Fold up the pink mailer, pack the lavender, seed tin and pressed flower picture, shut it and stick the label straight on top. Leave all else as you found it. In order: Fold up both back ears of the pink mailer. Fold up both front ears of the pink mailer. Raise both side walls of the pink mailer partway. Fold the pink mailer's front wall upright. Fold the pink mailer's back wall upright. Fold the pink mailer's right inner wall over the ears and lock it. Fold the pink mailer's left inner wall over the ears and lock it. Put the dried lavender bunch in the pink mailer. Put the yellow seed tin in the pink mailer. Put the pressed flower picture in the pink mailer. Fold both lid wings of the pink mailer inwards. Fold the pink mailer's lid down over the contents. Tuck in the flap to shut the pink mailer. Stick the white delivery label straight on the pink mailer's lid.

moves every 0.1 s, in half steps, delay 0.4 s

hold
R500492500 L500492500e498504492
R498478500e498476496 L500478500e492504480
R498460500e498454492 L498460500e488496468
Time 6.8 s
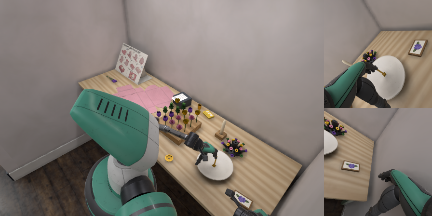C540 R586719319499600500593501536096t515488623i521606624m504606625r487607622l472604602e516717257 L557728403500600499407499464096t515512623i521394624m504394625r487393622l472396602e478708454

R498446498500500498500e498442492 L498446498e489486464
R498504500500500502500 L498500498e504494506
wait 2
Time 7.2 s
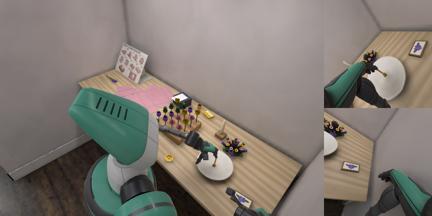C540 R585716319499600500593501536096t515488623i521606624m504606625r487607622l472604602e517715257 L557725403500600499407499464096t515512623i521394624m504394625r487393622l472396602e478708453

hold
L500498500
L498492504
L494464518
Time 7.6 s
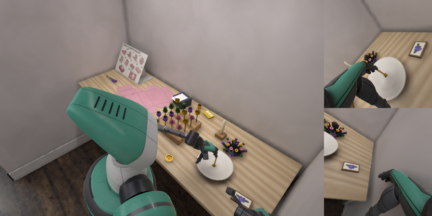C540 R585716319499600500593501536096t515488623i521606624m504606625r487607622l472604602e516714257 L557725403500600499407500464096t515512623i521394624m504394625r487393622l472396602e478708452

L490438534
L489434554
L489448568
L491460580
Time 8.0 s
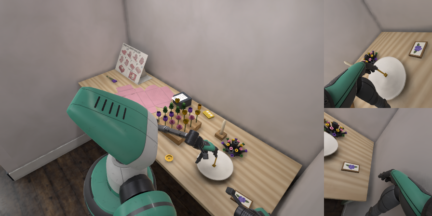C540 R585716319499600500593501536096t515488623i521606624m504606625r487607622l472604602e517714257 L556724404500600499407499464096t515512623i521394624m504394625r487393622l472396602e478708452

L491466584
L493470586
L493474578
L495484548
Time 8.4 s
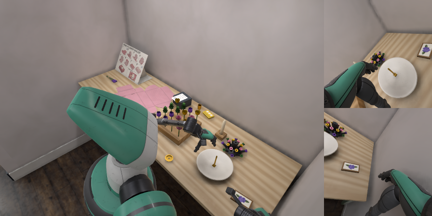C540 R585716319499600500593501536096t515488623i521606624m504606625r487607622l472604602e517714257 L555714413500600499407500464096t515512623i521394624m504394625r487393622l472396602e475704457

L498494518
hold
hold
hold
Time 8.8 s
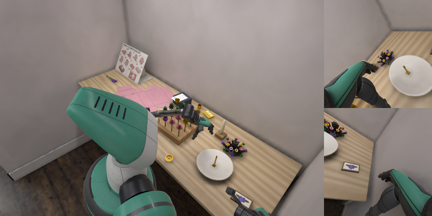C540 R585716319499600500593501536096t515488623i521606624m504606625r487607622l472604602e516714257 L553707432500600499407499464096t515512623i521394624m504394625r487393622l472396602e468699464

B500502500
B499505500
B497509500
B496512500
B496516501
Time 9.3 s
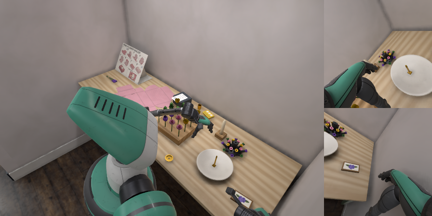C540 R585716319499600500593501536096t515488623i521606624m504606625r487607622l472604602e516714257 L553707432500600499407499464096t515512623i521394624m504394625r487393622l472396602e466699464

B495519501
B494522501
B493525500
B492529501
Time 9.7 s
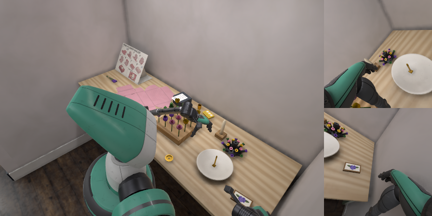C540 R584717321499600500593501536096t515488623i521606624m504606625r487607622l472604602e515714259 L552707435500600499407499464096t515512623i521394624m504394625r487393622l472396602e465699467

B491532501
B490535501
B489538501
B489541501
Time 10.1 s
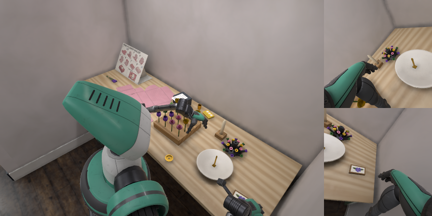C540 R578716329499600500593501536096t515488623i521606624m504606625r487607622l472604602e509714267 L546707442500600499407499464096t515512623i521394624m504394625r487393622l472396602e459699474

B488543501
B487546501
B486548502
B486550502
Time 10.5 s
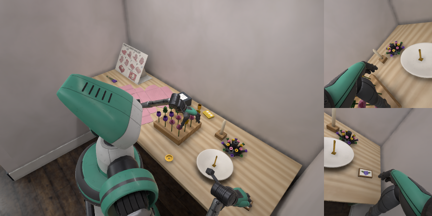C540 R569716341499600500593501536096t515488623i521606624m504606625r487607622l472604602e501714279 L537707454500600499407499464096t515512623i521394624m504394625r487393622l472396602e450699486

B486552502
B485554501
B485555501
B484557502
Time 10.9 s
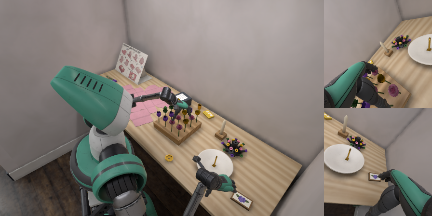C540 R558716357499600500593501537096t515488623i521606624m504606625r487607622l472604602e490714294 L525707470500600499407499463096t515512623i521394624m504394625r487393622l472396602e438699501

B484558502
B483559502
B483560501
B483561502
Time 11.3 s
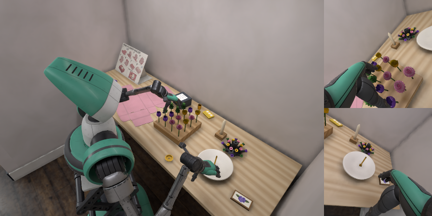C540 R544716375499600500593501537096t515488623i521606624m504606625r487607622l472604602e476714312 L511707488500600499407499463096t515512623i521394624m504394625r487393622l472396602e424699519

B483561502
B483561502
B483561502
B483561502
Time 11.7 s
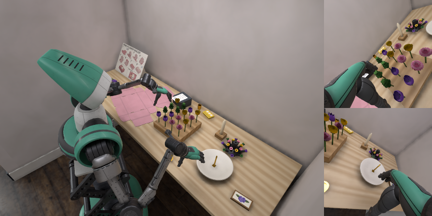C540 R529716396499600500593501538096t515488623i521606624m504606625r487607622l472604602e461714332 L495707508500600499407499463096t515512623i521394624m504394625r487393622l472396602e408699539

B483560502
B484560501
B484559501
B484558502
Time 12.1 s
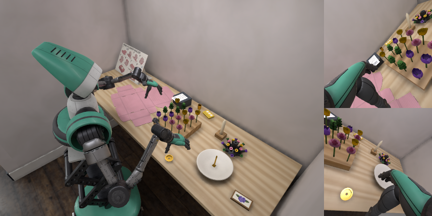C540 R513716417499600500592501538096t515488623i521606624m504606625r487607622l472604602e446714353 L479707529500600499407499462096t515512623i521394624m504394625r487393622l472396602e391699559

B484556502
B485555502
B485554501
B485552502
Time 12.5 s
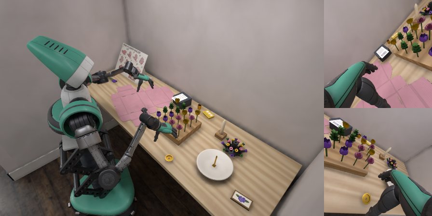C540 R498716437499600500592501539096t515488623i521606624m504606625r487607622l472604602e431714373 L463707550500600499408500462096t515512623i521394624m504394625r487393622l472396602e375699579

B486550501
B487548502
B487546501
B488543501
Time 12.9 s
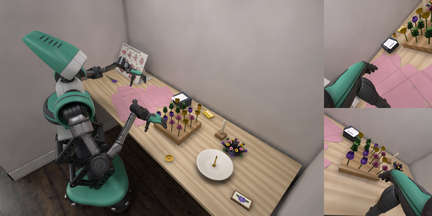C540 R483716457499600500592501539096t515488623i521606624m504606625r487607622l472604602e417714392 L447707569500600499408500461096t515512623i521394624m504394625r487393622l472396602e360699598

B489540501
B490537501
B490535501
B491532501
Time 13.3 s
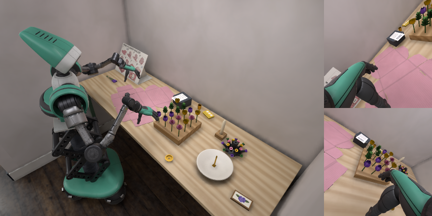C540 R470716473499600500592501539096t515488623i521606624m504606625r487607622l472604602e404714408 L434707585500600499408500461096t515512623i521394624m504394625r487393622l472396602e346699614

B492529501
B493525501
B494522501
B495519501
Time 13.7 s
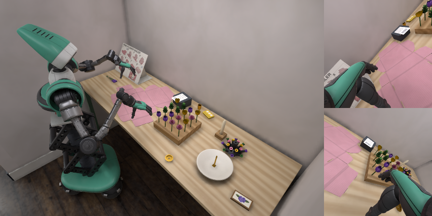C540 R460716486499600500592501540096t515488623i521606624m504606625r487607622l472604602e394714421 L424707598500600499408500461096t515512623i521394624m504394625r487393622l472396602e336699626

B496516500
B496512500
B497508500
B498505500
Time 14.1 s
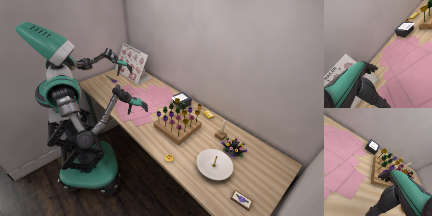C540 R453716495499600500592501540096t515488623i521606624m504606625r487607622l472604602e387714430 L416707607500600499408500460096t515512623i521394624m504394625r487393622l472396602e328699635

hold
hold
hold
hold
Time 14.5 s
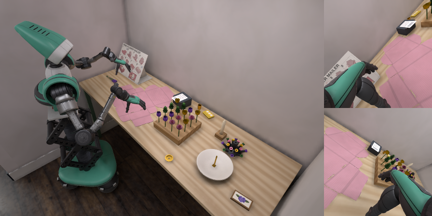C540 R450716500499600500592501540096t515488623i521606624m504606625r487607622l472604602e384714434 L413707612500600499408499460096t515512623i521394624m504394625r487393622l472396602e325699639

hold
hold
R500502500 L500502500
Re490490498 Le492490498
